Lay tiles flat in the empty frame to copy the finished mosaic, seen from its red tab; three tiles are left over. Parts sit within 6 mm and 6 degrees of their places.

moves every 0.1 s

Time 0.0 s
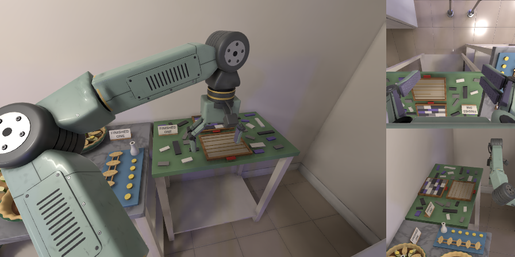C535 R514575331500600500402500482120e435541296 E489535

hold
B502498499
B507493495
B515487491
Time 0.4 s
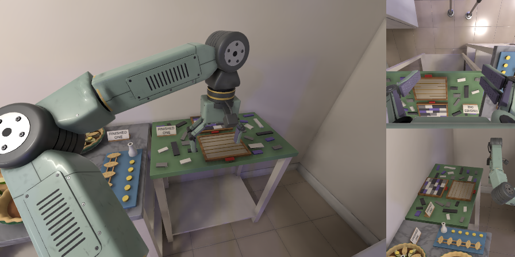C535 R514575331500600500402500482120e434541295 E489535

B522480487
B529474482
B535468478
B538465476
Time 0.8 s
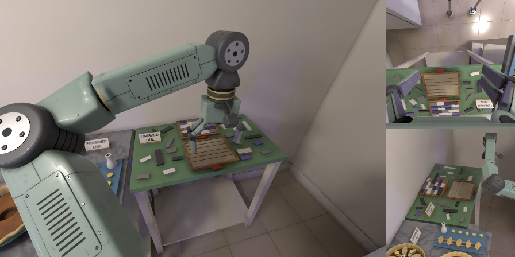C535 R514575331500600500402500482120e432541293 E489535

B542461474
B545459472
B546458472
B546457471
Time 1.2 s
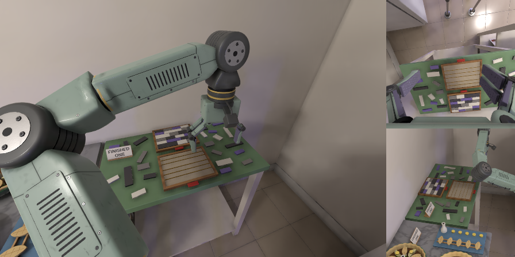C535 R514575331500600500402500482120e432541292 E489535

B544459472
B541461474
B537465477
B533470479
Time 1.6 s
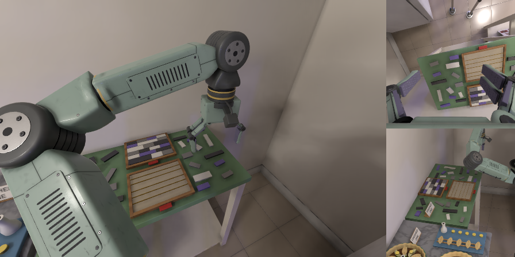C535 R514575331500600500402500482120e433541293 E489535

B528475482
B522480486
B514487492
B507494496
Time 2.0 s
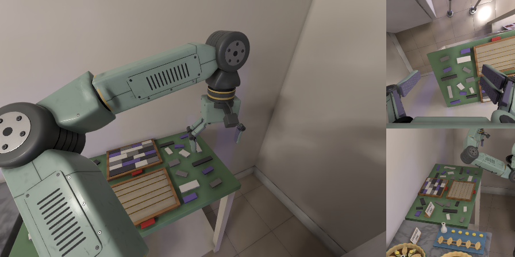C535 R514575331500600500402500482120e434541295 E489535

hold
hold
hold
hold
hold
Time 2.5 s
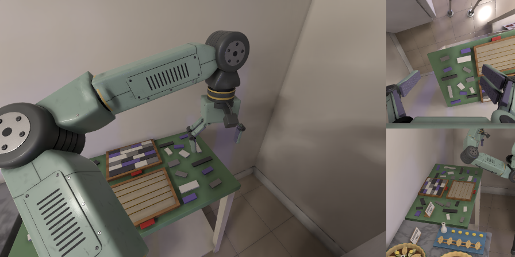C535 R514575331500600500402500482120e435541296 E489535

E512505
E539516
E572529
E598540
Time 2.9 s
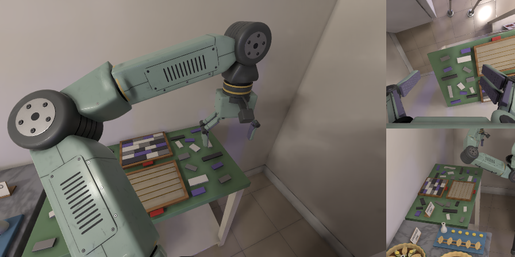C538 R527574328500600500400500495120e444540304 E497538

E604543
E589537
E558523
hold
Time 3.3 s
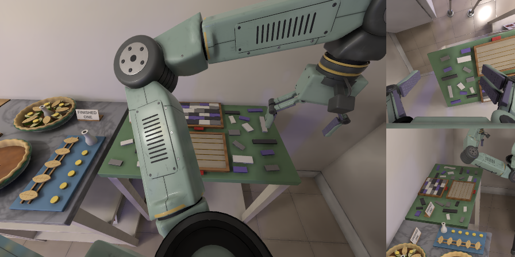C548 R564570310500600500406500533120e478536319 E519547

hold
hold
hold
hold
hold
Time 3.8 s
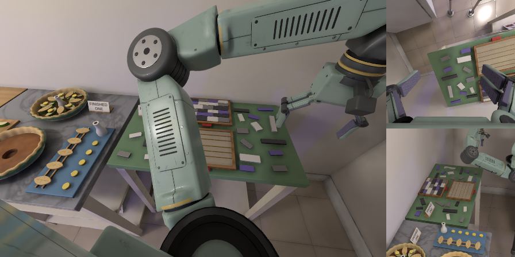C548 R567570307500600500407500537120e482536320 E522548

R489504503500499500460
R477508507500498500460
R464512510500497500460
R456515513500496500460
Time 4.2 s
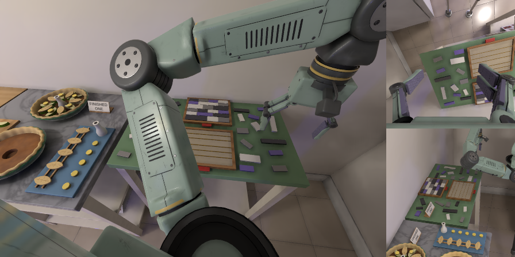C548 R556574311500600500406500534106e473540319 E522548

R454516514500496500460
R454517514500496500460e453513478
R453517513500496501460e452506470
R452517513500496501461e453503464
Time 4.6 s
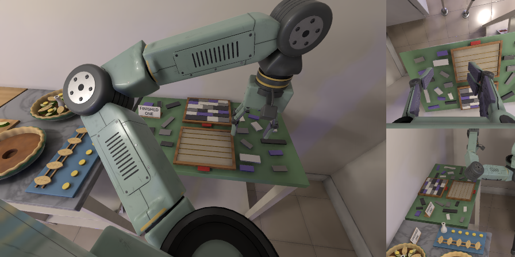C548 R535581317501600500404501528070e452547311 E522548

R454517513500497501500e458505464
R453518514500496501500e462510465
R454517514500496500500e466507462
R453518514500496500500e470505460
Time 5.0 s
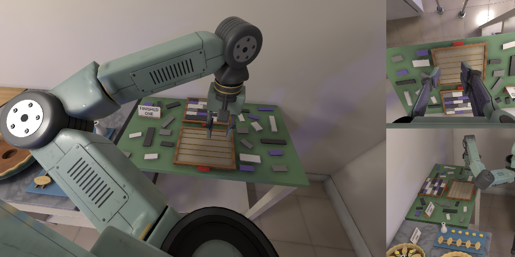C548 R515589323501600500403501522044e435551295 E522548

R453518513500496501500e474500458
R455518513500496501500e478504463
R455518513500497501500e481514471
R455519514501497501500e484510470
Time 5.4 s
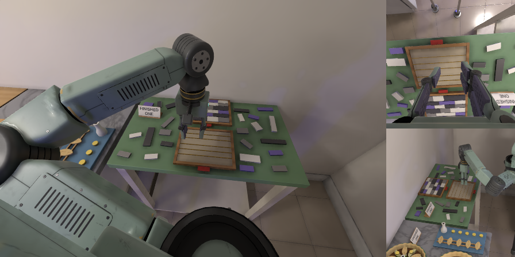C548 R495597329501600499402501518044e424555279 E522548

R454520514501496501500e487502467
R454520513500496501500e489506472
R455521513500496500500e490514478
R455522514500496500500
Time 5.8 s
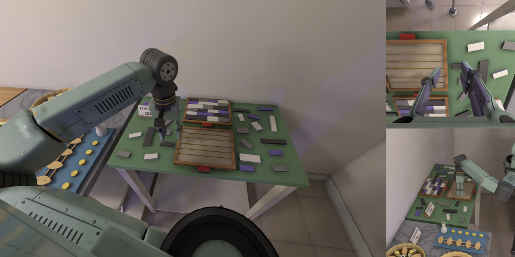C548 R476606335501600499401501512044e419558267 E522548

R455522513501496501500
R456523512501496501500
R460523512500496501500
R465522511500496501500
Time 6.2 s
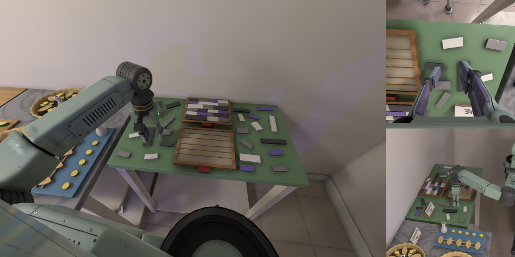C548 R457616340500600499400500506044e416566261 E522548

R473518509
R482512506501498500500
R490507503
R495504502
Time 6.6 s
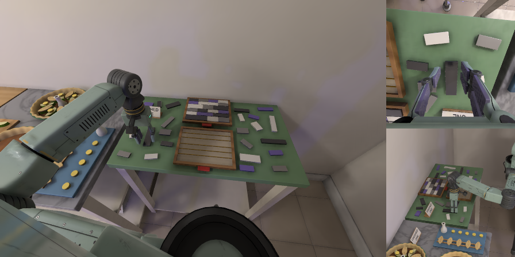C548 R450621342500600500400500503044e415569259 E522548

R498501501
hold
hold
hold
R500507502
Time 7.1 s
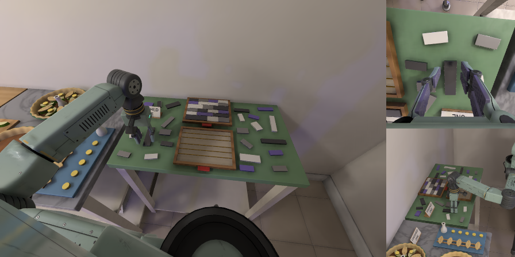C548 R450621342500600500400500503044e415569259 E522548

R501513503
R501511503
R500505501
hold
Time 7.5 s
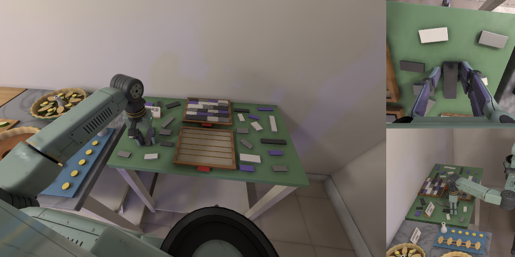C548 R450625343500600500400500503044e415571260 E522548

hold
hold
R500500500500500500480
hold
hold
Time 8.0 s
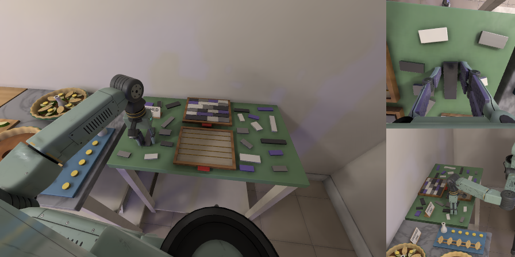C548 R450625343500600500400500503038e415572260 E522548

hold
hold
hold
R500495500
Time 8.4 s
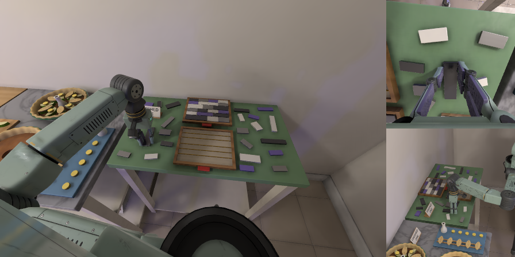C548 R450625343500600500400500503030e415572260 E522548

R500485500500500500493
R505479498500496500504
R514478494500488500500
R523483490500481499500
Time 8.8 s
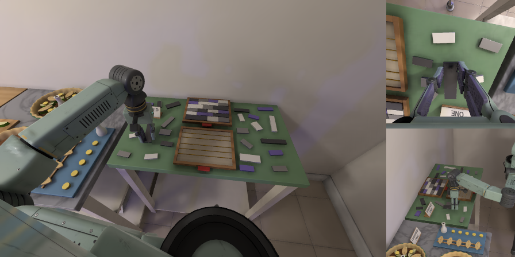C548 R454617341500600500400500491030e416567260 E522548

R531490487500476498500
R534497485500474498500
R535499485500473499500
R536499485500472498500
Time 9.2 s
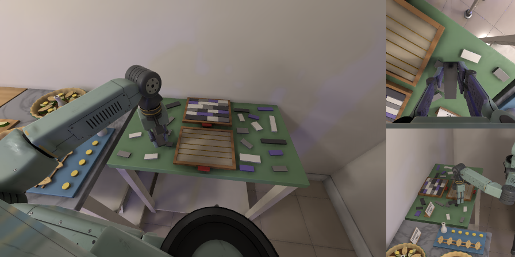C548 R468615335501600501411502453030e416563260 E522548

R536500484501472498500
R535500485501473498500e504485503
R536500485501472499500
R536500484500472499500
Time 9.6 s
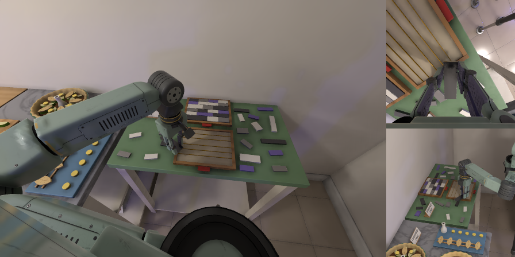C548 R484615328501600503438504422030e418556262 E522548

R535500484501472498500
R534500485501472498500
R533502486501472499500e507492518
R527505489501476499500e505501519
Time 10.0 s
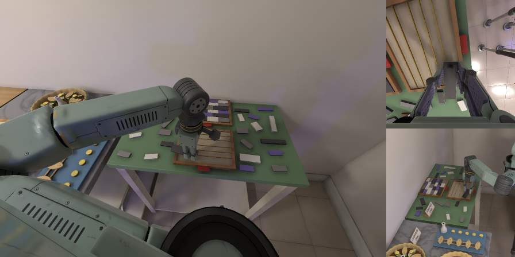C548 R498616322501600506474506404030e422550268 E522548

R520508492501481499500e506500516
R513509494500488499500
R506507498500495500500
R502504500500498500500
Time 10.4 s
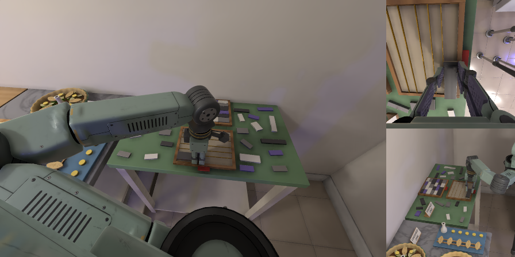C548 R503619320501600506489506401030e423550273 E522548

hold
hold
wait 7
R499501501
R499502503
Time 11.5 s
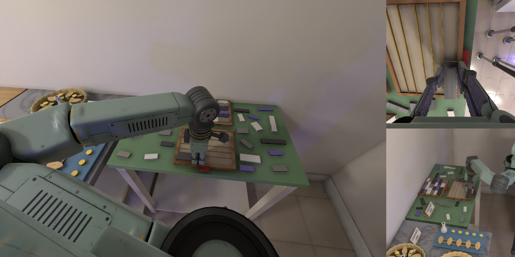C548 R503620320501600506489506401030e423550273 E522548

R500503502
R500504501
R499504500
R499503499499500501500
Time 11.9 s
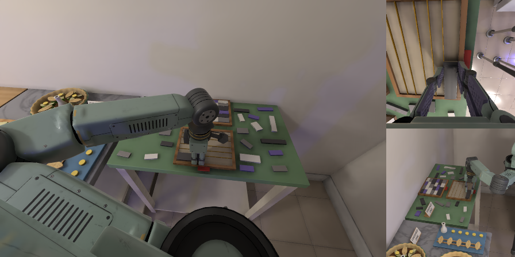C548 R503621321501600506489506401030e423550274 E522548

R499502500496500501500
R499502501494500501500
hold
hold
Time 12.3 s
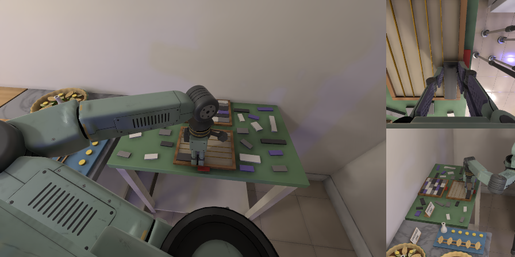C548 R502622321500600500489500401030e424550276 E522548

hold
R500501500500500500510
R500501500500500500507
hold
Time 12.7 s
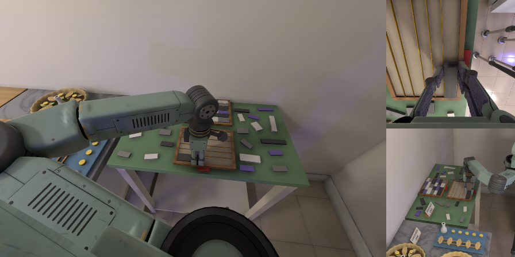C548 R502622321500600500489500401036e424550276 E522548

hold
hold
hold
R500496500
R500489500
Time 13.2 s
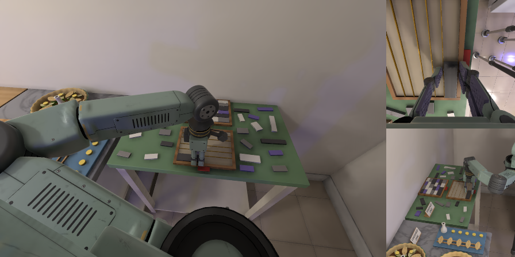C548 R502621321500600500489500401037e424550276 E522548

R508486505500503500507
R523489515500509500500
R537494524500515500500
R544498528500519500500
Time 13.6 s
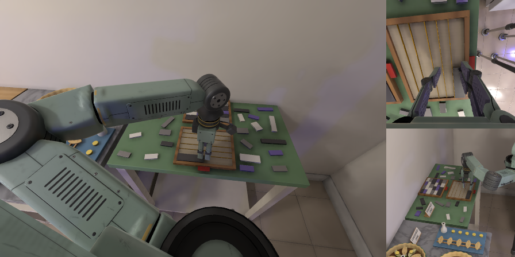C548 R511617327500600500477500403044e431548287 E522548

R545500528500520500500
R546500529500520500500
R546500529500520500500
R545500529501521499500
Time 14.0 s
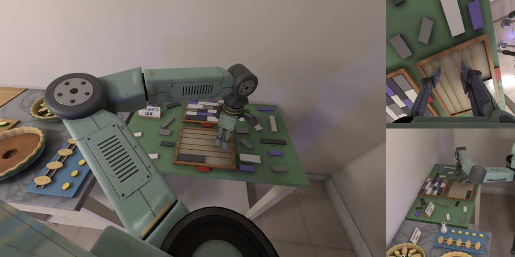C548 R531616339499600499449499414044e447550308 E522548

R545500529501521499500
R545500529501520500500
R547501531501521500500
R546501530501520499500
